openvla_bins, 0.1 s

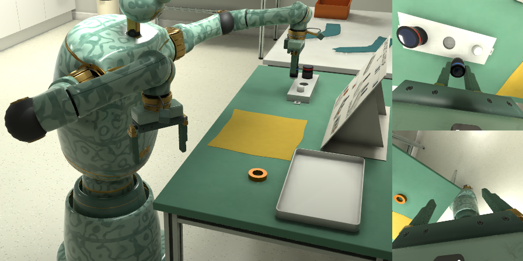R -87 52 1215, 2 90 44, -89 22 -41, 110. L 375 -237 1955, -1 90 43, -34 40 -85, 30. Base. Camera 756, 0 -90 -44

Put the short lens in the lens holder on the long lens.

128 128 128 128 128 128 255 138 127 132 128 128 128 0 128 128 128
